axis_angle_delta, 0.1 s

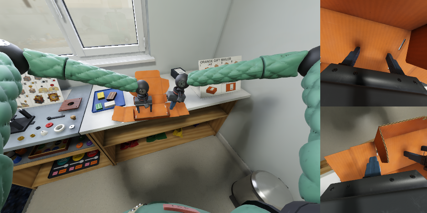R 681 -116 835, -2 26 -97, -11 96 26, 0. L 700 72 795, 7 0 -100, -8 100 0, 76. Base. Camera 144 -6 1347, 73 -4 -68, -6 -100 0

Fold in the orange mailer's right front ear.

right position: 1.8 -0.1 4.0; rotation: -0.28 -0.21 0.94 21.2; gripper: 1.3
left position: 0.0 -0.1 -0.9; rotation: -0.80 -0.55 -0.24 0.5; gripper: 7.6
base: 0.0 0.0 0.1
